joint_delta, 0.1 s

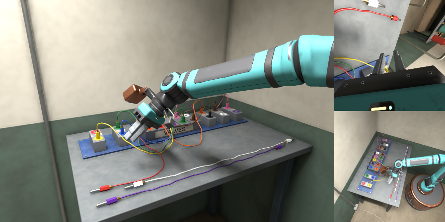R joints -14 -2 110 46 55 -26, 655 280 128, 21 66 -72, -38 73 56, 24. Base. Camera 8 513 452, 82 -47 -32, -50 -87 0

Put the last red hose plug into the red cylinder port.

R439493531519475208500 B500500500
